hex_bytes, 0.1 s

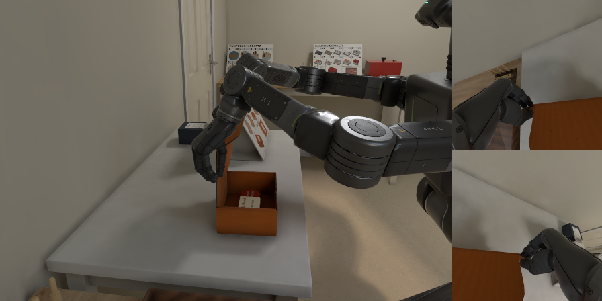R 3 346 1060, 14 98 -10, -85 17 50, 1, tips 14 36 125, 21 50 125, 4 55 126, -13 57 122, -28 53 109. L -32 346 780, 17 98 6, 94 -18 28, 4, tips 14 -35 125, 21 -52 126, 4 -54 126, -13 -57 122, -28 -54 109. Base. Camera 1330, 0 35 94, 100 1 0

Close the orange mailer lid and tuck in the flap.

7FA7EE8068348288D3FFF80982D7E97F97EB7F78007F07FC8097F17FC8008008007F98188067D083171AFFF80A7BC7E57F98237F68068127FA800800800800800800800800800
